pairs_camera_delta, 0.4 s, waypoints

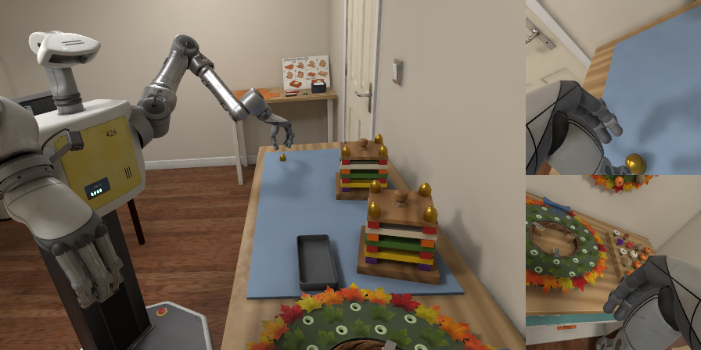R -223 141 452, 8 91 41, 79 20 -59, 30, tips 15 28 134, 25 73 135, 7 74 135, -11 74 132. L 82 -123 1406, 8 91 42, -89 26 -38, 37, tips 14 -24 134, 25 -77 136, 6 -77 135, -11 -78 132. Base. Camera 558, -8 -91 -42

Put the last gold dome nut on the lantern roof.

R: position x=+0 y=+0 z=+0 grip=+1 thumb thumb_x=+0 thumb_y=+0 thumb_z=+0 index index_x=+0 index_y=+0 index_z=+0 | L: position x=+0 y=+32 z=+16 grip=-1 thumb thumb_x=+0 thumb_y=+0 thumb_z=+0 middle middle_x=+0 middle_y=+0 middle_z=+0 ring ring_x=+0 ring_y=+0 ring_z=+0 | base forward=+0 left=+0 turn_left=+0.0
